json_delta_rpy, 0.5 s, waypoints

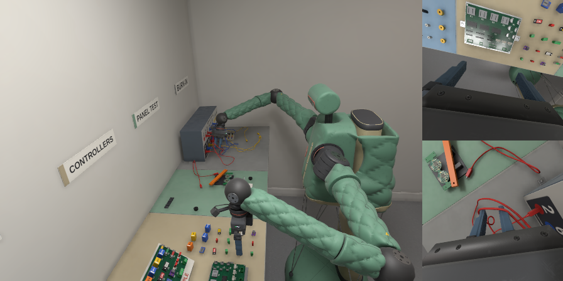R 749 -331 137, 15 41 -90, 94 -34 0, 27. L 456 696 257, 0 0 -100, 0 -100 0, 110. Base. Camera 338 1439 987, 23 -89 -40, -97 -21 -10

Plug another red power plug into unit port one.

{"right": {"position": {"x": 0.0, "y": 9.5, "z": 2.8}, "rotation": {"roll": 0.0, "pitch": -0.1, "yaw": 0.7}, "grip": 0.22}, "left": {"position": {"x": -1.5, "y": 3.4, "z": -1.8}, "rotation": {"roll": -0.2, "pitch": -0.1, "yaw": 0.0}}, "base": {"forward": 0.1, "left": -0.2, "turn_left": -0.1}}
